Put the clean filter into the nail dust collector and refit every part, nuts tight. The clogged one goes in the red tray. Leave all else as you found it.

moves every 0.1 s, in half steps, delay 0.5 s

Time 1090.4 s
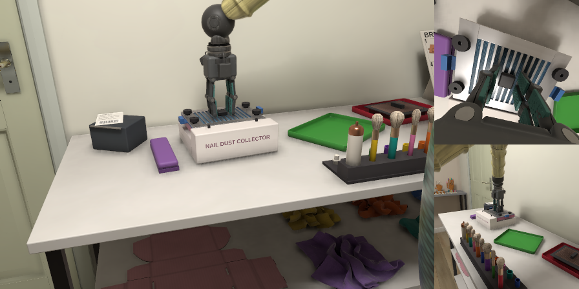C522 R500570499500600500595500531038e598452467

R462500465500412500500e488536520
R460500464498410500500e487534516
R462502465500410500500e483536515
R462504465500412500500e483536513
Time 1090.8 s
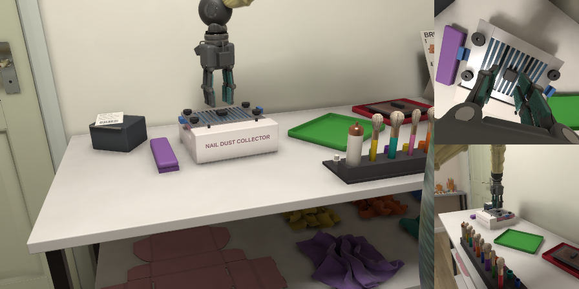C522 R496563496500600501584500555041e599452468

R465506467500418500500e482534511
R476510477500442500500
R486514487500470500500
R495510495500488502500
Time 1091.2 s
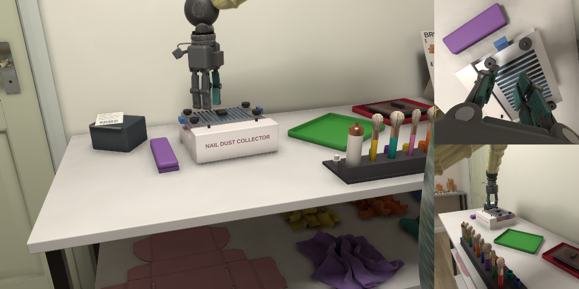C522 R488563489500600500531500595041e596460472

hold
hold
hold
hold
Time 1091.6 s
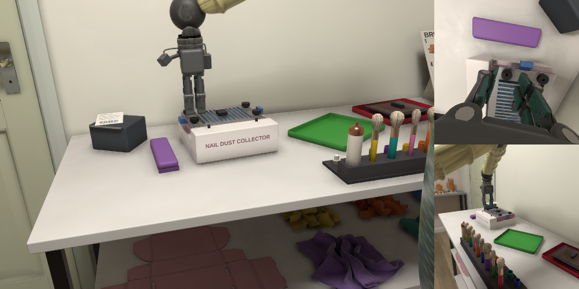C522 R481565483501600501480500598041e593466474

R500508500500500500490
R502518500
R502522500
R500520502
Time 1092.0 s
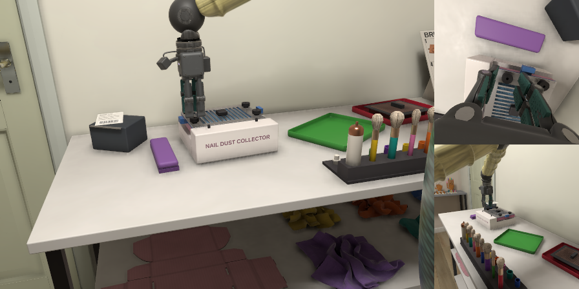C522 R481566483500600500477500597041e593466474

hold
R500504500
R500500498500500500484
hold
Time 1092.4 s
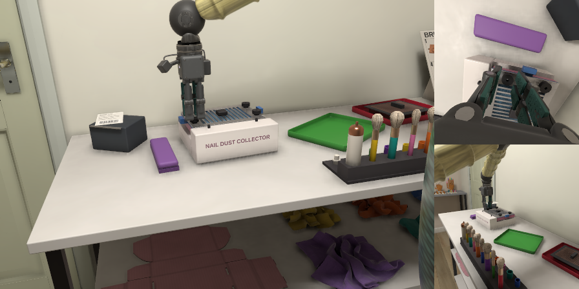C522 R481569483500600500477500597032e593467474

hold
hold
hold
hold
